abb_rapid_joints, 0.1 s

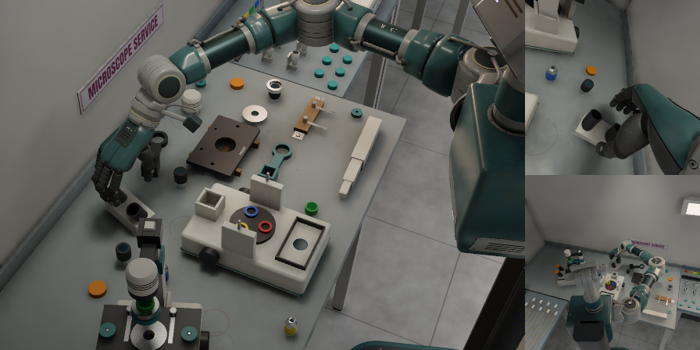R joints 87 34 -97 71 104 -46 -22, 671 -79 95, -1 0 -100, 61 79 0, 66, tips 15 6 125, 21 87 126, 4 88 125, -12 88 122, -28 90 109. Torso joints 639. Base. Camera 385 862 1186, 3 -68 -73, -99 -9 5
MoveAbsJ [87.2,34.4,-97.2,70.8,104.1,-46.0,-21.9], vmax, fine, tool0;
g_MoveTo 66.2;
Set_thumb [15.1,6.3,124.6];
Set_index [21.0,87.4,125.8];
Set_middle [4.1,87.7,125.4];
Set_ring [-12.4,88.3,121.7];
Set_little [-27.6,89.7,108.9];
Set_torso [639.2];
Set_base [0.0,0.0,0.0];

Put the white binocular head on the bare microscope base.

MoveAbsJ [86.6,33.9,-96.9,69.5,104.4,-46.0,-23.0], vmax, fine, tool0;
g_MoveTo 66.4;
Set_thumb [15.2,6.0,124.5];
Set_index [21.0,87.2,125.8];
Set_middle [4.1,87.0,125.3];
Set_ring [-12.4,88.1,121.7];
Set_little [-27.7,90.5,108.8];
Set_base [-0.1,-0.2,0.0];
